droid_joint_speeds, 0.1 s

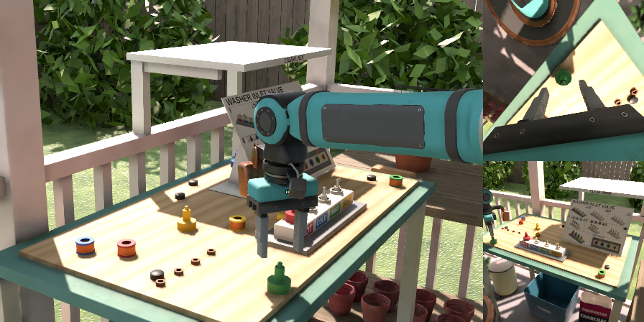R joints -9 -24 122 0 82 15, 406 55 93, 0 0 -100, 11 99 0, 59. Base. Camera -384 609 517, 83 -49 -27, -51 -86 2

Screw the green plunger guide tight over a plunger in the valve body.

[-0.01, 0.01, 0.16, 0.00, -0.18, 0.01, 0.47, 0.000, 0.000, 0.00]
